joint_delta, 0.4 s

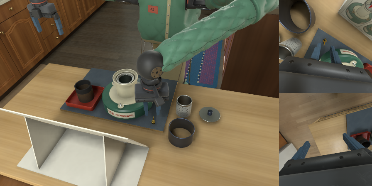R joints 124 66 -105 114 -71 99 -133, 653 -387 224, 0 0 -100, 0 100 0, 110. L joints 117 32 -123 89 -66 73 68, 866 167 74, 0 0 -100, 35 -94 0, 30. Torso joints 515. Camera 1367 336 663, -67 -29 -68, -34 94 -6

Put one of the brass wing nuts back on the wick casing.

L497499491496500492560500
